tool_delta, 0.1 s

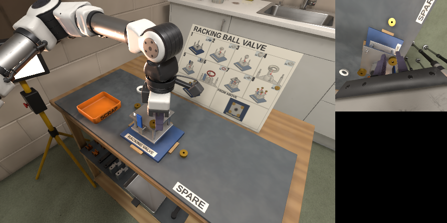R -5 365 344, 0 100 -1, -5 -1 -100, 27. Camera 504, 3 69 73, 100 -5 0

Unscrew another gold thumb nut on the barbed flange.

R483505499500501500500
